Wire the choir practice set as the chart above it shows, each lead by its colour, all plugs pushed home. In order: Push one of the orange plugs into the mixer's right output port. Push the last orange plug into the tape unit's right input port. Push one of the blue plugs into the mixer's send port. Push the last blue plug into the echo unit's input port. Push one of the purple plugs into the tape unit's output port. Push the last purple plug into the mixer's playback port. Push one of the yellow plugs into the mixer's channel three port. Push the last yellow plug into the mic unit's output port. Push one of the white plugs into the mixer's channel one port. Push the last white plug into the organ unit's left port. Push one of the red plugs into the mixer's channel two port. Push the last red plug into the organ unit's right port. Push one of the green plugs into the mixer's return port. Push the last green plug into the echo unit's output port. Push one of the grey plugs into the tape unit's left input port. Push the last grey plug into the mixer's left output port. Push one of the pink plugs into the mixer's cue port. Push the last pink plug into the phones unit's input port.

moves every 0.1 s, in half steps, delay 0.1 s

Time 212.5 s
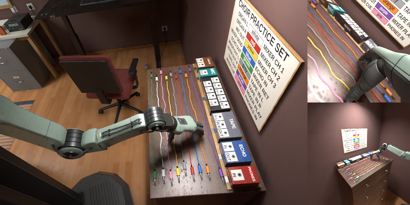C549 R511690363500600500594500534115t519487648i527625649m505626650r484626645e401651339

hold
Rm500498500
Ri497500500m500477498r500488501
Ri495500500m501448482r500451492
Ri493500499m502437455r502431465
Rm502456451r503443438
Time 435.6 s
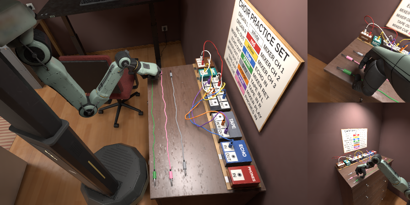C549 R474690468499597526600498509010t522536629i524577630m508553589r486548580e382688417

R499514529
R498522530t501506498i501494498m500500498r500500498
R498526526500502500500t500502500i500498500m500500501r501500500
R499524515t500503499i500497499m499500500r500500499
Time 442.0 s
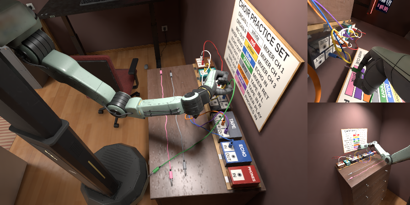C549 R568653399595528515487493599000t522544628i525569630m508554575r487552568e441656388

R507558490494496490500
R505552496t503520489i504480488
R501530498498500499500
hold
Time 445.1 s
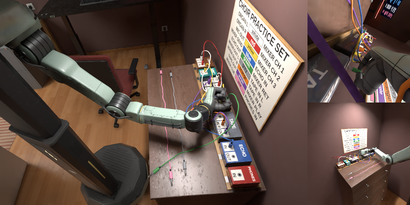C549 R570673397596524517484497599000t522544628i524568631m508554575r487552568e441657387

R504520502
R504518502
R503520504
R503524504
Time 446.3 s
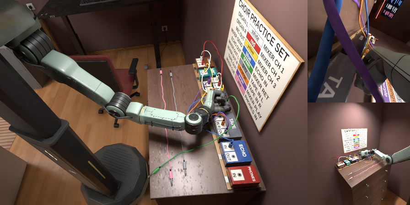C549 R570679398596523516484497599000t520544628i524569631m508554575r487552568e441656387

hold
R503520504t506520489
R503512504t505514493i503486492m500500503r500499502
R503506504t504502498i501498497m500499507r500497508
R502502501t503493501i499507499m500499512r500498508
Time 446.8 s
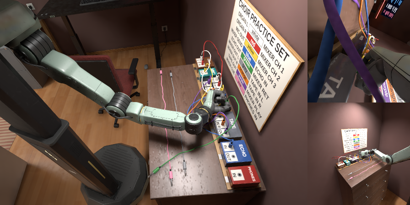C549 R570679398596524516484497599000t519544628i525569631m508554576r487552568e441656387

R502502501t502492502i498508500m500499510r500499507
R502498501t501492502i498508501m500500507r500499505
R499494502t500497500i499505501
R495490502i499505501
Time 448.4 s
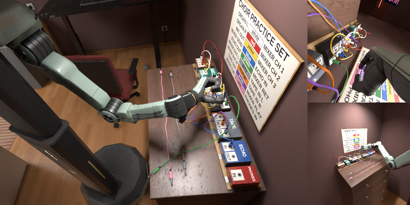C549 R557653389595531497503500600010t522536629i523577631m508552590r487548579e430666388

R482476461498536508500
R477482461498536508500
R473486461500536504500
R468490461503536504500
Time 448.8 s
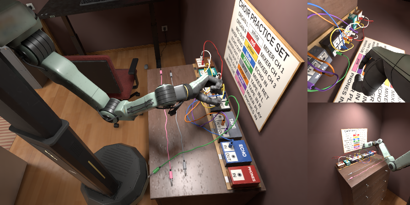C549 R553647378588537472529502596010t522536629i523577631m508552590r487548579e428668390

R463496463503536504500
R460498461504536502500
R455504461505536503500
R452506462505536503500
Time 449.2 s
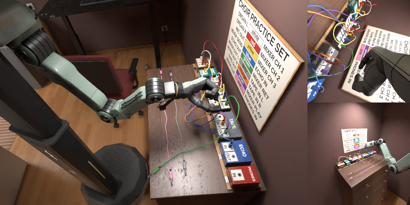C549 R544646369577540450554501584010t522536629i523577631m508552590r487548579e423672393

R450510462504538500500
R450512462504538500500
R450512462506536501500
R450514462506536501500
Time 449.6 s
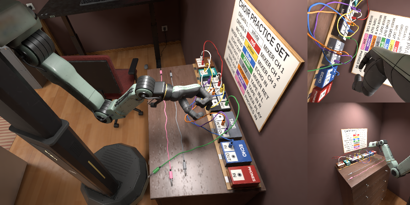C549 R532648359560544433575498566010t522536629i523577631m508552590r487548579e416677396

R450516462506536501500
R450518465506536501500
R452518466507536504500
R455518465507536504500
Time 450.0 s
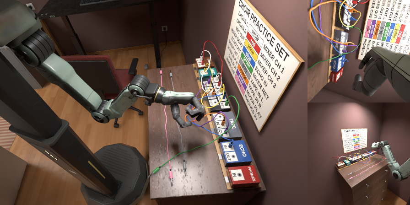C549 R520651350540548422590494543010t522536629i523577631m508552590r487548579e411679399

R455520465505538503500
R456522468504538505500
R459522470504536505500
R461522471504536505500
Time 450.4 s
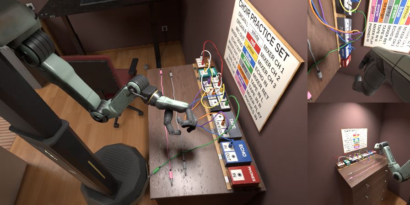C549 R509655342516553417599495515010t522536629i523577631m508552590r487548579e409680400

R462524473504536505500
R464524474504536505500
R466524475503538504500
R466522478502538501500
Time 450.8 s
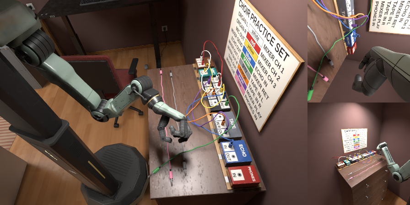C549 R499660335492556418599497488010t522536629i523577631m508552590r487548579e410680401

R468524479501536503500
R470526480501536503500
R471526483501536503500
R471526483501536503500
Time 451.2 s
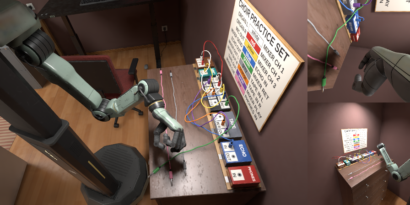C549 R491665330469557424592497460010t522536629i523577631m508552590r487548579e412679401

R471530483499536502500
R471534483499536502500
R472540485499536502500
R473546486499536502500
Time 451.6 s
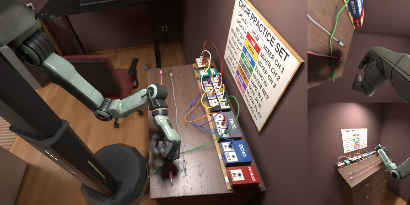C549 R483672327448556436577498436010t522536629i523577631m508552590r487548579e415678400

R480552490500528500500
R488550494500518500500
R493532496
hold
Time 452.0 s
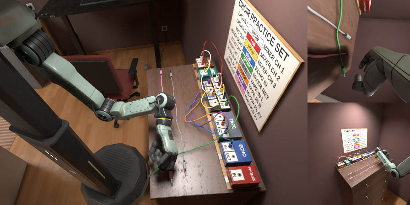C549 R478683325435556448562498421010t522536629i523577631m508552590r487548579e416677399

hold
hold
R498516499500498500500i500498500
R497530496500496500500t500503500i500497500
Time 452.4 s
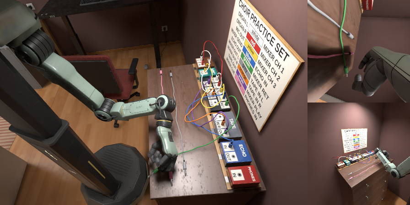C549 R478684325435556448561498421010t522536629i523577631m508552590r487548579e416677399

R496538498500496500500t500504498i501496498m500500499r500500499
R498540499500496500500t499500500i500499500m499500500r500500501
R500534500t500499500r500500501
R498524499t501503499i501495499m500500498r500500499
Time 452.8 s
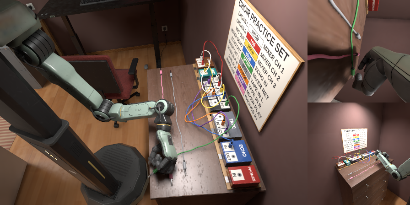C549 R477692324436556447563498423005t522538628i524573630m508552589r487548579e413679400

R500516500t500500501i500499500m501500500r500500499
R500510500t500501500i500499500
R500506500t500500501i500503501m500500501r500500501
Ri500502500
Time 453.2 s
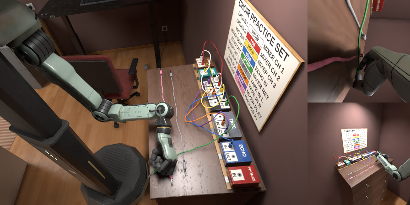C549 R477696324437556446564498423004t522539628i524572630m508552589r487548579e412679400

hold
hold
Rt500503500i500497500
Rt500505500i500496500
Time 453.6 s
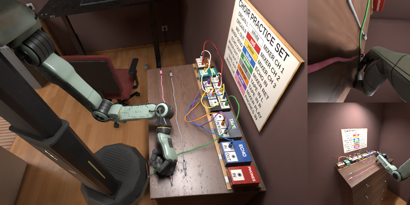C549 R477697324437556446564498423005t522539629i524574630m508552589r487548580e412679400

Ri500496500
Rt500499500i500499500
Rt501506496i501493496m500500498r500500498
Rt502514492i503486492m500500496r500500496
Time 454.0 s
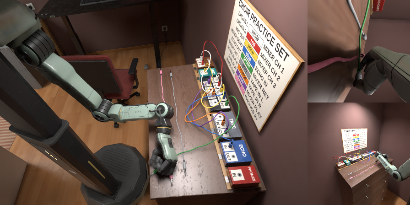C549 R477697324437556446564498423001t522541629i524571631m508552589r487548580e412679400

Rt503519489i504482489
Rt502515492i503486492m500500496r500500496
Rt502512495i502489495m500500496r500500497
Rt501509496i501492496m500500496r500500497
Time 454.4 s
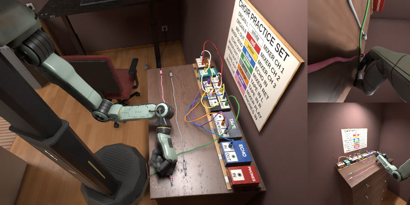C549 R477697324437556446564498423000t522543628i525570630m508552584r487549575e412679400

Rm500500496r500501497
Rm500500496r500501497
Rm500500496r500501497
R500494500m500501497r500501497
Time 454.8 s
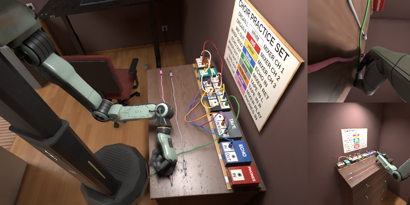C549 R477697324437556446564498423000t522543628i524570630m508552579r487549571e412679400

R500484500
R502468501501500498500
R504450500504500497500m500501499r500502499
R516434499507500490500
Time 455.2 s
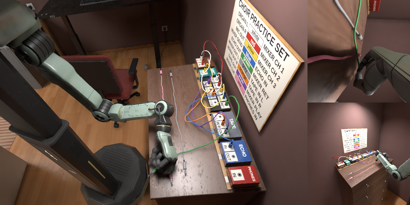C549 R478692324437557447564498423000t522543628i524570630m508554576r487550568e412679400

R537422499512500481500i502491496
R552422500517498475500t502512494i502489494
R558436501521498473500t502511495i502490495
R561448500520498470500t502509496i502492496
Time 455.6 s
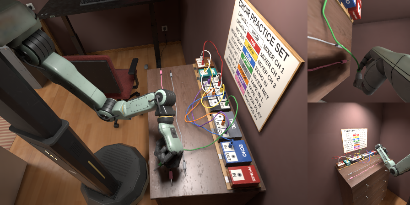C549 R487676325447571453564497423001t522543628i524570630m508554576r487552567e421674396

R564454499520498470500t502510495i502491495
R565454500523498469500t502512494i502489494
R567452501523498469500t501510495i501491495
R570450500520498470500t502512494i502489494
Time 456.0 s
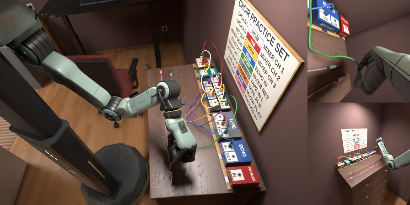C549 R502666325466588466564495424000t522543628i525570630m508554576r487552567e432666390

R572450501520498470500t502514493i502487493
R573448502521498468500t502516492i502485492
R574446500521496468500t503518490i503483490
R577446500521496468500t503520489i504482489
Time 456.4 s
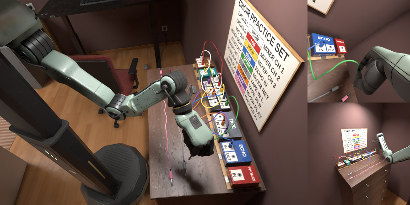C549 R520655326487597480564493423000t522543628i524570630m508554576r487552567e441656384

R576452501521496468500
R572462499521498468500i504481489
R568474499523498469500t504521488
R563490501525498470500
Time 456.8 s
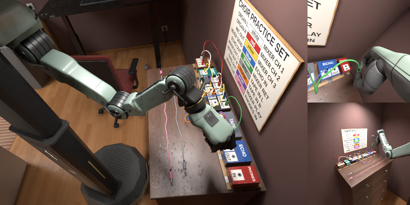C549 R537646327510599497564491424000t522543629i524570630m508554576r487552567e447646378

R557508503525498470500
R550528504526498471500
R543546504529500475500
R537566503528500476500
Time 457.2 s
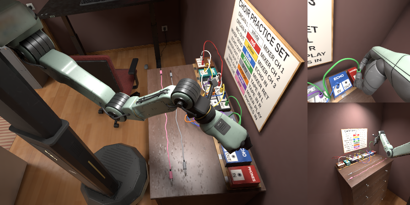C549 R551648329529594517564494423000t522543629i524570631m508554576r487552567e447643373

R531586505528500476500
R523590503524500481500
R512580502514500487500
R504554502506500492500
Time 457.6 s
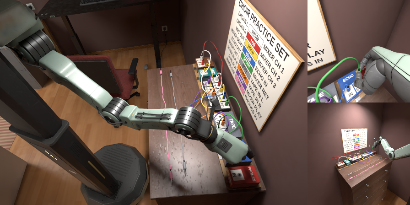C549 R558665330542584534564500423000t522543629i524570631m508554576r487552567e442648372

R499528502
hold
Rt503517491i503484491r500500499
Rt503513493i503487493m500500498
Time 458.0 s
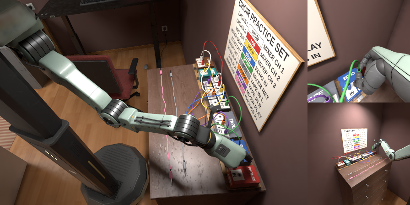C549 R558670331544582536564500423000t522543629i524570631m508554576r487552567e440651372

R500504500500502500500t502509495i502490495m500500499
R500508500
R497512501503500499500m500500501
R497514501
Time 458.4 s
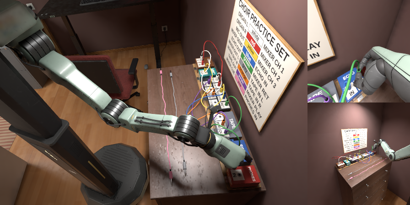C549 R558671331544582536563500422000t522543629i525570631m508554574r487552567e439651372

R498516499
R500514500
R500510500
R499508502
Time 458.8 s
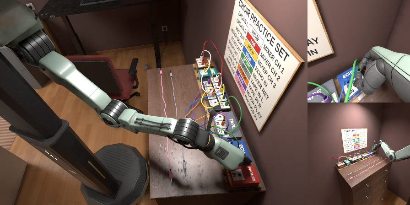C549 R558674331544582537563501422000t522543628i524570630m508554575r487552566e439652372

R499510502t502512494i502489494r500500501
Rt502514493i502487493
Rt503516492i503485492
Rt503518491i504483491
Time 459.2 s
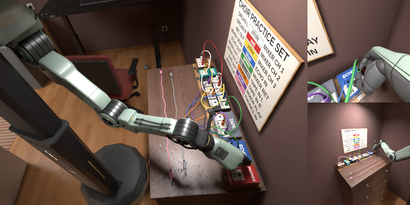C549 R558674331545582536563500422000t522543628i524570630m508554575r487552567e438652372

Rt503520489i504482489
Rt503521488i504481488
Rt502516491i503484491r500500499
Rt502512494i502488494m500500499
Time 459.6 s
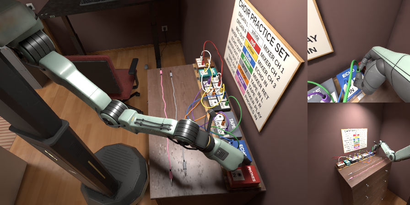C549 R558676331544582537563501422000t522543629i525570631m508554575r487552567e438653373

Rt501509496i499491495
Rt502509496i498491494
Ri501491495m500500501
hold
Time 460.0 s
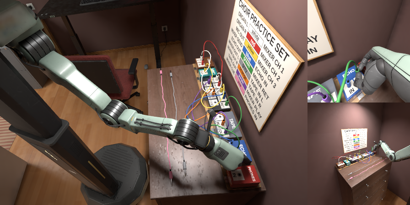C549 R558675331544582537563501422000t522543629i524569631m508554574r487552566e438653373

hold
R496498498
R496498495
R494498495
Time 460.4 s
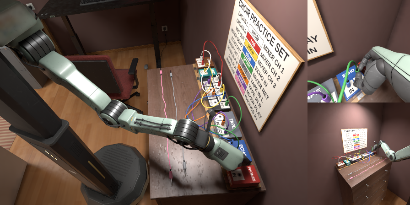C549 R558675331544582537563501422000t522543629i524569631m508554575r487552566e438653373

R494498495
R495502497
R498504499
R500508500
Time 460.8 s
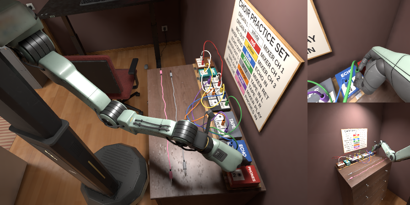C549 R557675330544582537563501422000t522543629i524569631m508554575r487552566e438653372

R500508500
R499508502
R499508502
Rt502511494i502490495r500500501
